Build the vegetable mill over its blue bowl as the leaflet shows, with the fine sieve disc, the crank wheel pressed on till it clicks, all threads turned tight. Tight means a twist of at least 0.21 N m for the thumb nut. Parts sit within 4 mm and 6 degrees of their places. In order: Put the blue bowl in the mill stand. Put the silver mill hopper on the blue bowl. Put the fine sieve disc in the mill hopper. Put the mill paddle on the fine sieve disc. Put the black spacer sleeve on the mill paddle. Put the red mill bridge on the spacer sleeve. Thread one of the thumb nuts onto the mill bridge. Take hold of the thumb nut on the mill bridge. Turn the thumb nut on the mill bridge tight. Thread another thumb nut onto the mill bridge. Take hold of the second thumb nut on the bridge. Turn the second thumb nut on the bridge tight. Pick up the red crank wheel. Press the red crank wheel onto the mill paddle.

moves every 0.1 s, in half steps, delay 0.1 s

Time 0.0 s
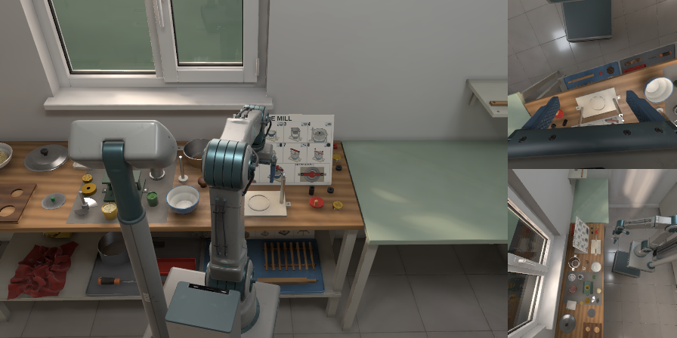C542 R503732500501600500402500520110e488645418

hold
B500500503
B500500509
B501500519
B502500530
R498500501 B502500541
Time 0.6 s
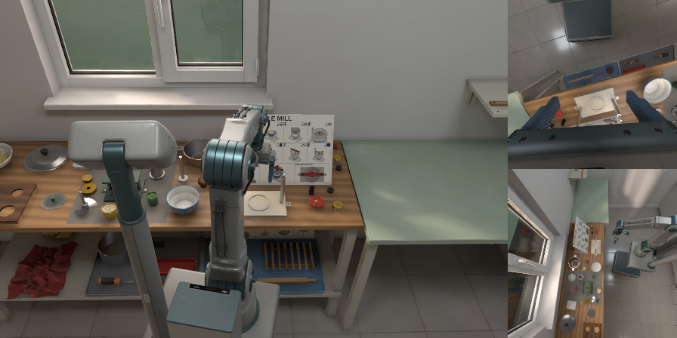C542 R501732500500600500402500518110e487645418

B502500549
B503500557
B504500564
B504500571
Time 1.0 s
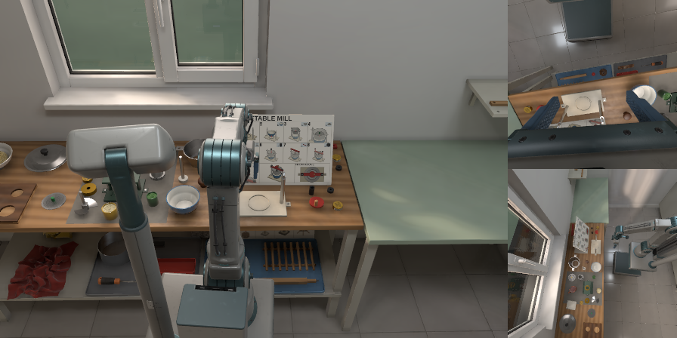C542 R488732502500600500400500505110e485645419

B504500576
R497500499 B504500581
B504500585
B505500588
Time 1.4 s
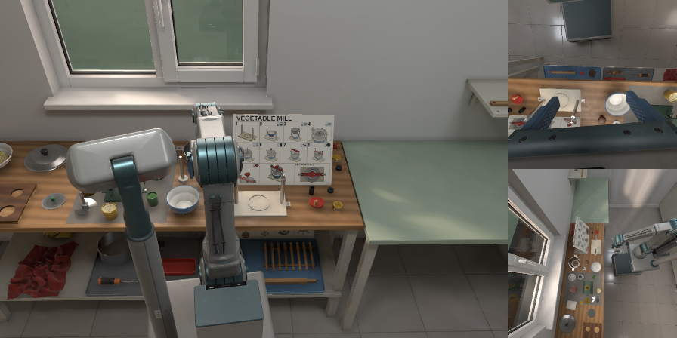C542 R466732503500600500401500484110e481645421

B505500589
B505500589
B504500588
B504500586
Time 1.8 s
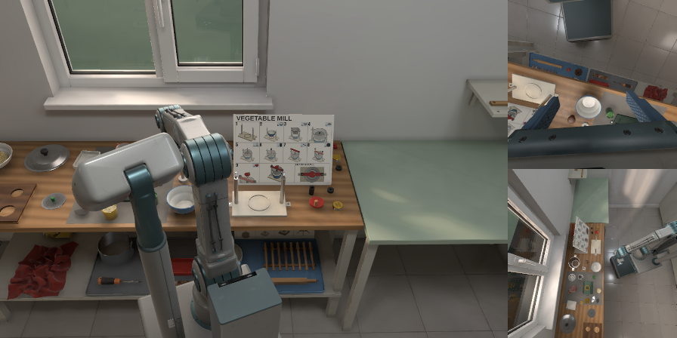C542 R441732497500600500408500461110e476645421

B504500582
B504500577
B504500571
B504500565
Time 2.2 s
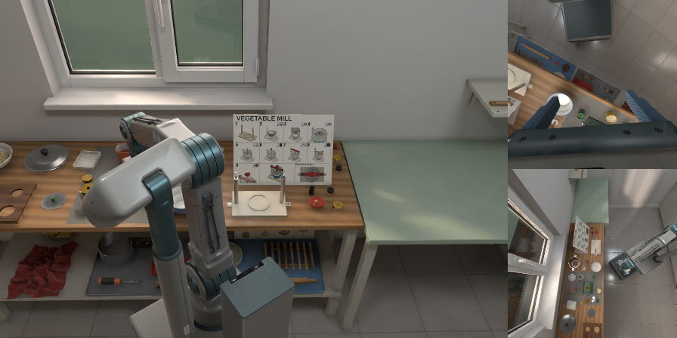C542 R420732486500600501420500441110e471645420

B503500558
R501500502 B503500549
B502500539
B502500529
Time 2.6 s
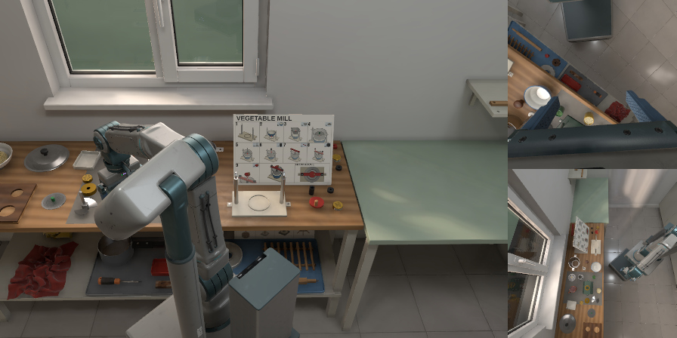C542 R407732476500600501431501428110e468645419

R503500501 B501500520
B501500510
B505500508
R501500502 B516500518
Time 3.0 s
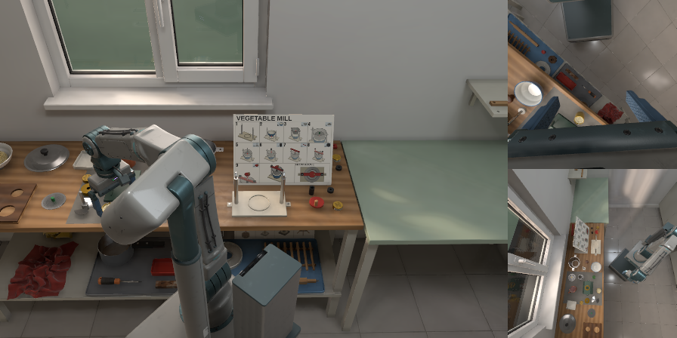C542 R402732471500600501435501424110e467645418

B531501536
R494502502 B544502555
B555503567
B561504574
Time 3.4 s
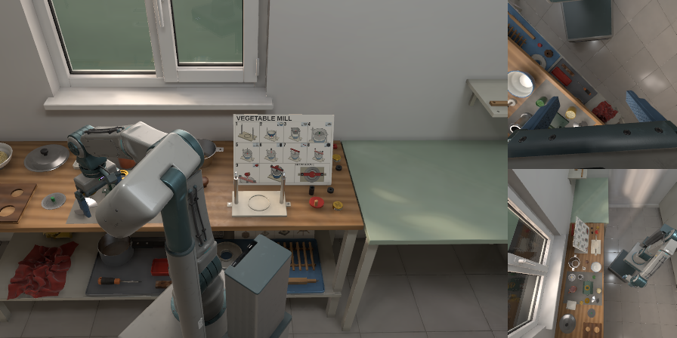C542 R389732471500600501442500419110e457645424

R497500499 B563505576
B560505574
B554504564
B544503551
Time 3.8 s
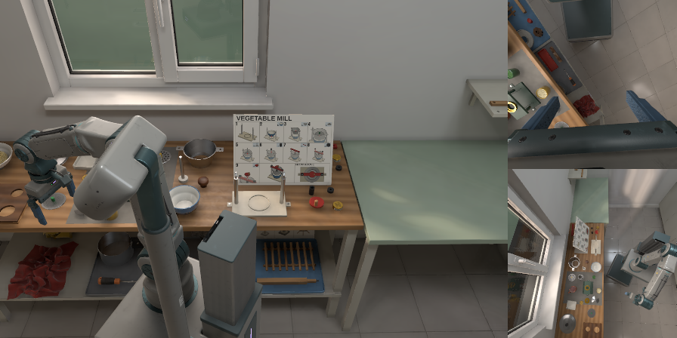C542 R357732464500600500460500408110e434645432

R503500501 B531502535
B516501518
R504498501
R505498502
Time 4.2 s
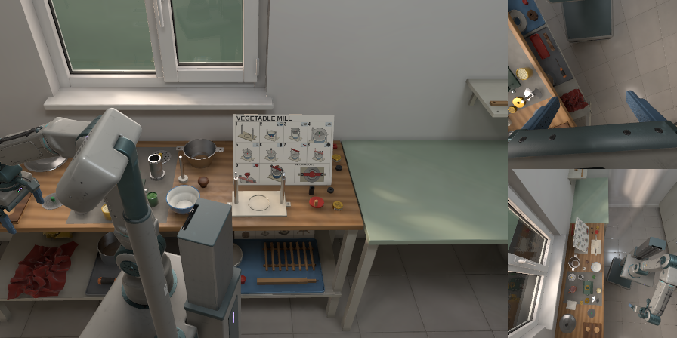C542 R339732458500600501471501404110e420645435

hold
hold
hold
hold
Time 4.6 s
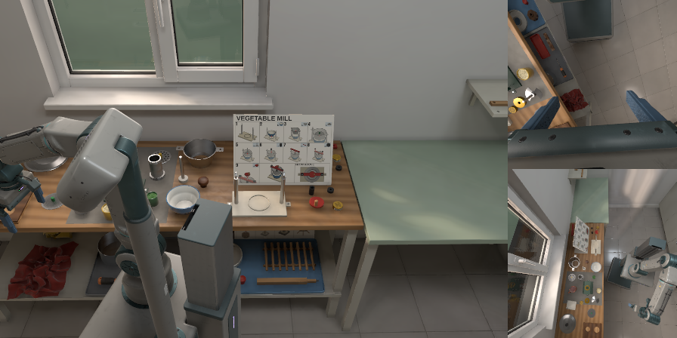C542 R340732459500600501470500405110e420645435

R513506512 B500500500
R527516529500500500493
R551528554498500501500
R568538573496502501493
R582546588496502501500
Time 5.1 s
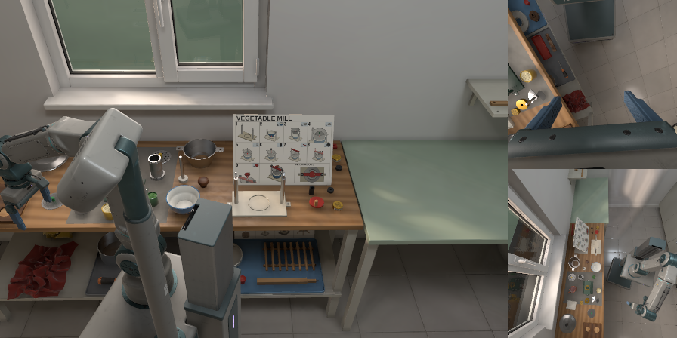C542 R346735464500600500470500404103e422645435

R588550592496502501492
R589552596496502501500
R591552595494502502492
R591552595494502502500
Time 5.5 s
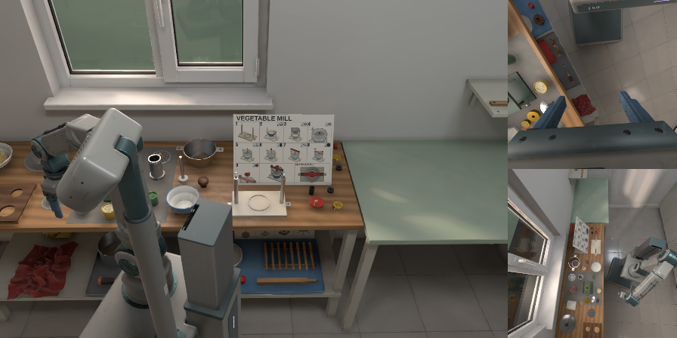C542 R363745482498600497469496405088e425645436

R591552595494502500491
R590552598496502499500
R590552598496502501491
R589552596494502502500
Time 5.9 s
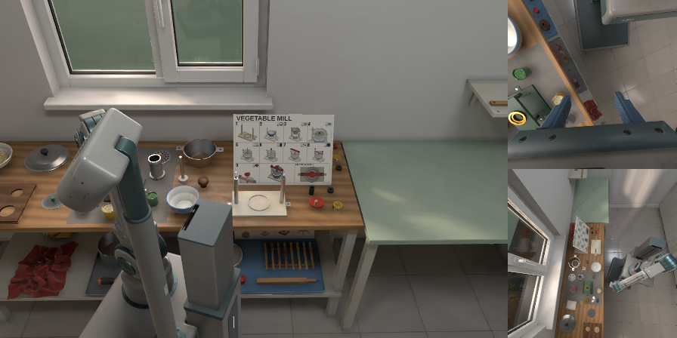C542 R382755501497600492468491406071e417646443

R589552596494502502491
R590552598494502502500
R592552597496502501493
R591552595496502501500
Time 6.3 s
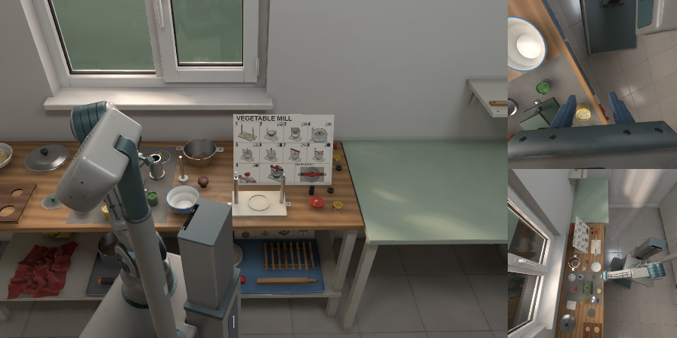C542 R400766520495599487467486407053e406651461

R589552596496502501493
R589552596494502502500
R589554596496502501495
R586556593496502501500
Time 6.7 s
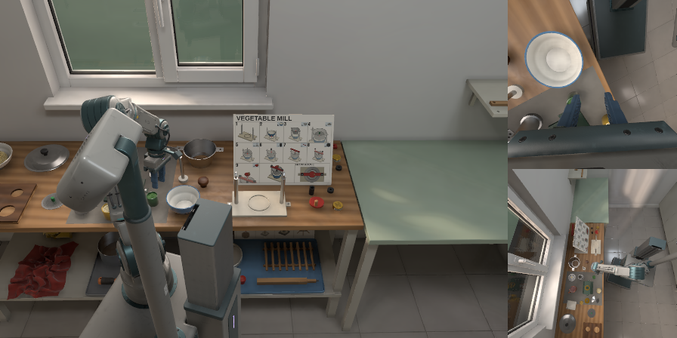C542 R419776539494598483466482408039e405662484

R581558586
R568554573498500501500
R553548560
R533536539
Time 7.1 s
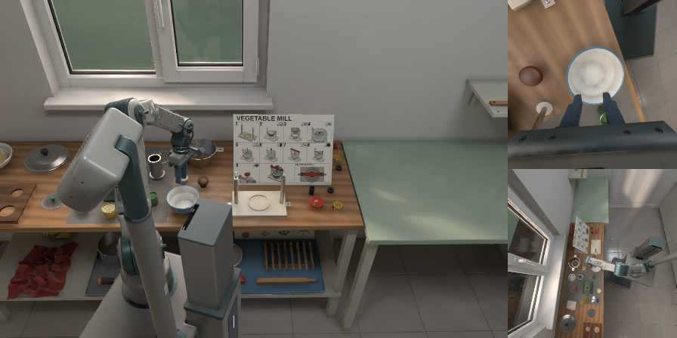C542 R436788556493598480465479409034e411677503

R519528523
R507514508
R501506502
hold
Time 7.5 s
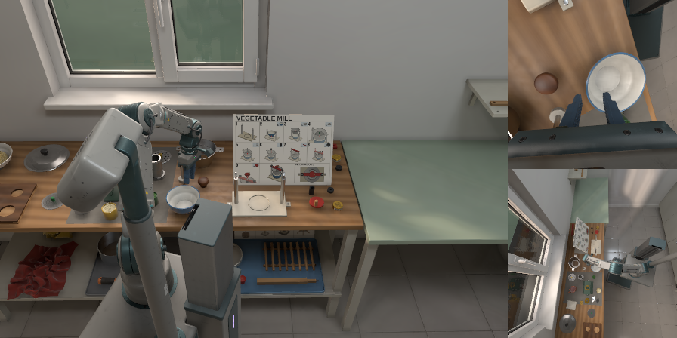C542 R441794562493598480465479409034e414683510

hold
hold
R502516499
R502534499e496520514
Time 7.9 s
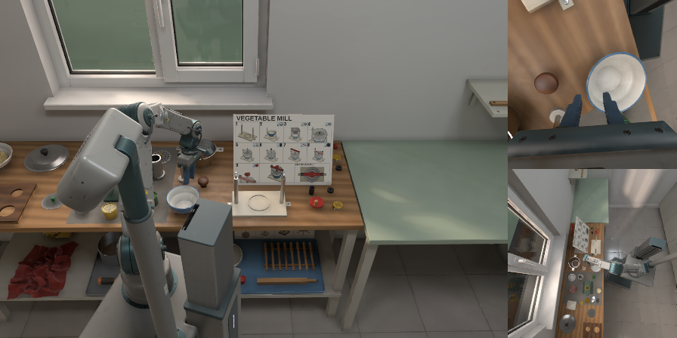C542 R441794562493598481465480409034e414683509

R502550499e497528520
R500550500e498528520
R502540499
R502528499500502500500
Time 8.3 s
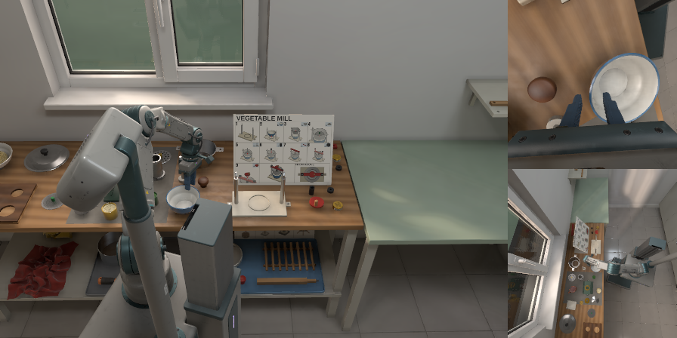C542 R441803562493598480465479409034e414688513

R500514500
hold
hold
R499500498500500500466
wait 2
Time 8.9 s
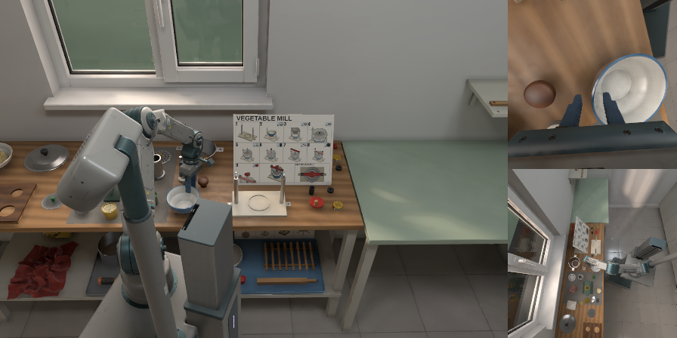C542 R441806561493598480464479409034e414690514

hold
hold
hold
hold
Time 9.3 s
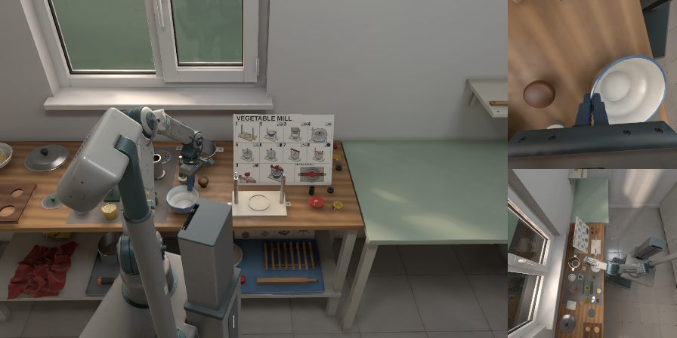C542 R441806561493598481464479409004e414690514

hold
R499484503
R501464502
R504434501500498500500
R510410499500496500500
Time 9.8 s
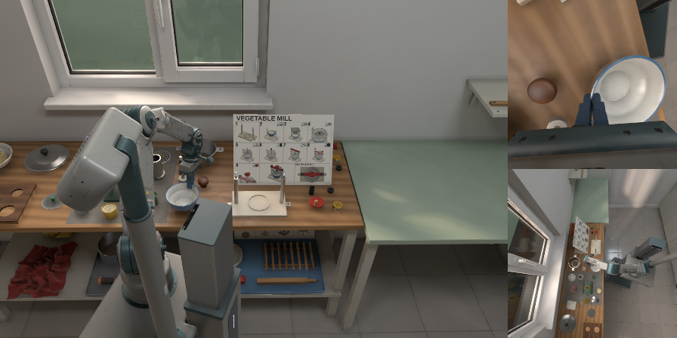C542 R441801562493598481464480409003e414688513

R522394501500492500500
R533392503498492501500
R551396505498490501500e521468476
R565404504498490501500e527476482
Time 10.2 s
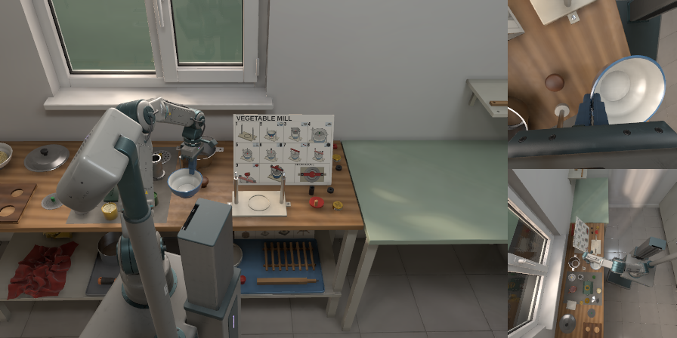C542 R446781562494598480469479407003e416679506

R579414506501488502500e536486489
R587424507501488502500e545494495
R596436508498488501500
R601444509498488501500
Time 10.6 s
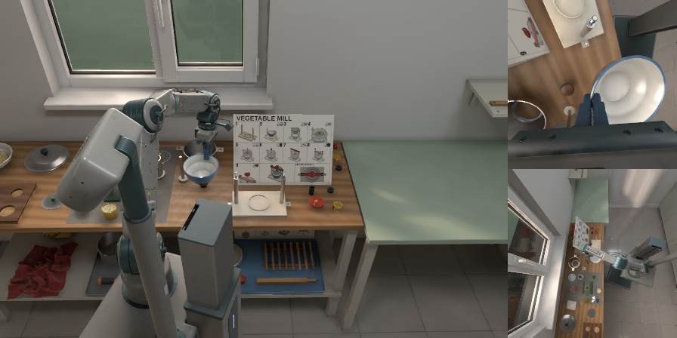C542 R462764563495598480477480405003e423675503

R607456509500488500500
R612464509500486500500
R613476509500488500500
R614492510500488500500
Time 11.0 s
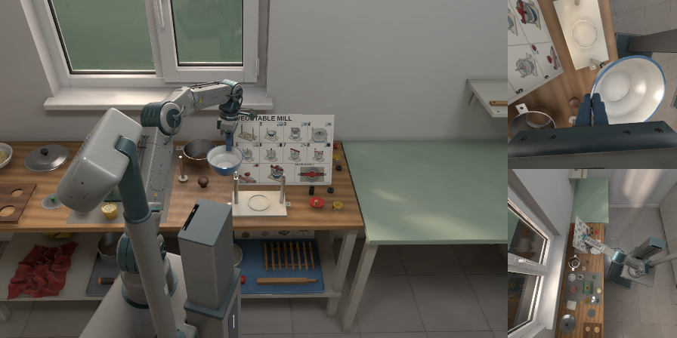C542 R484755565497598479486479403003e435679506

R609520508500488500500
R596548508500488500500
R575578507500490500500
R553594505500492500500
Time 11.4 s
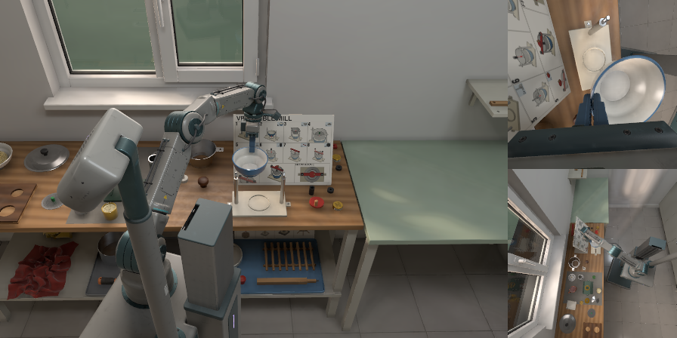C542 R505761567498598479494479402003e450690510

R530594502
R515582501500496500500
R504560501e499530515
R500540500e494520513
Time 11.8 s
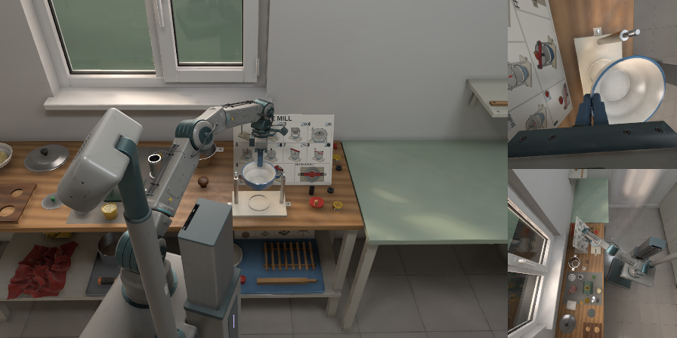C542 R511779567499598479498479402003e457700514

R497518499e496510508
Re501502502
R499498498
R500498500497500499500
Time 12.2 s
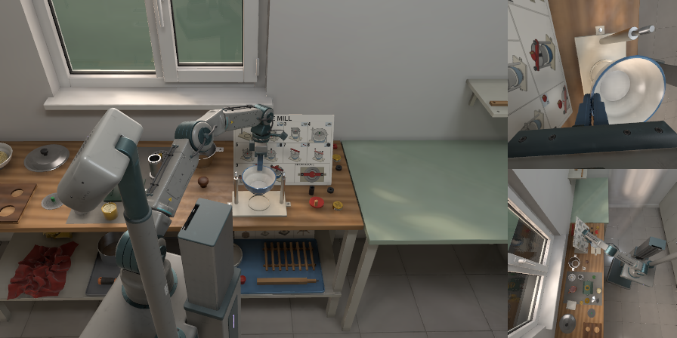C542 R511783567499598479498479402003e456702515

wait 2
R499498498
hold
R499500498
R499510498
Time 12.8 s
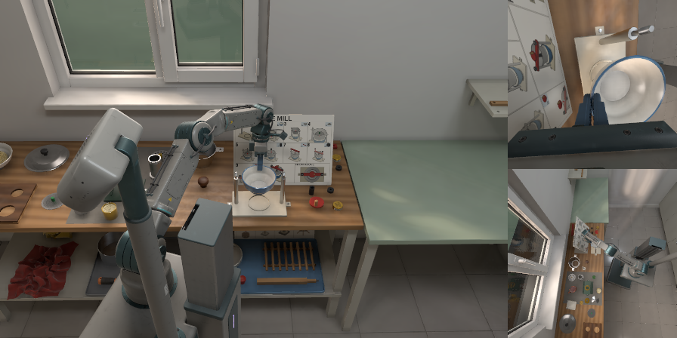C542 R511783567499598479498479402003e456703515

R501524497
R502538495
R504544494
R502546495
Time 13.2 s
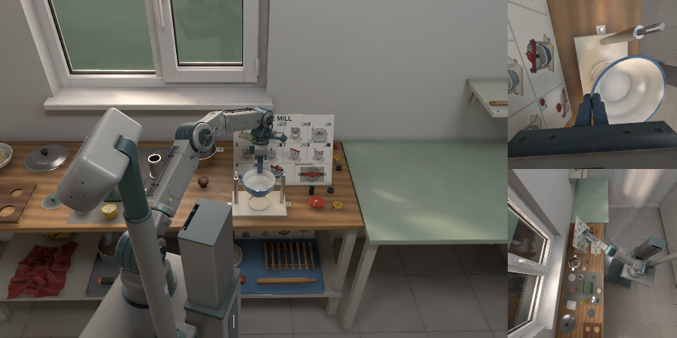C542 R511787567499598478498478402003e456704516

R501546496
R501544496
R501538497
R500528500
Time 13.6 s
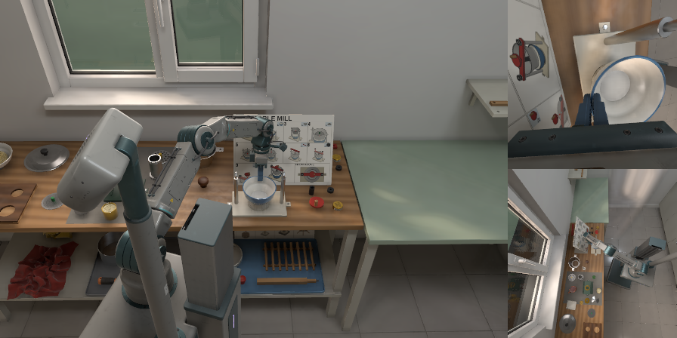C542 R512797566499598478498478402003e457708517

R500520500
R500512500498500501500
R499510498
R500506500
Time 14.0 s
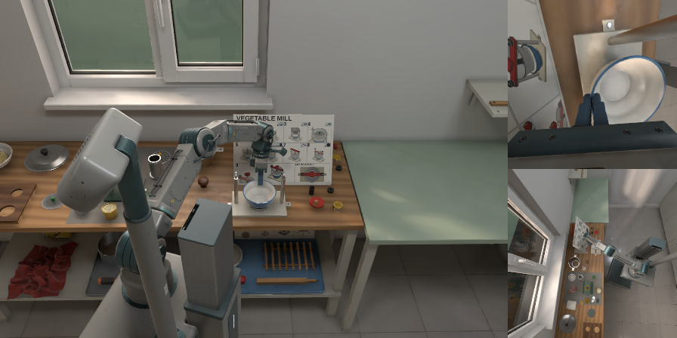C542 R512802566499598478498478402003e458711518

hold
R500500500
hold
hold
R499500498500500500521
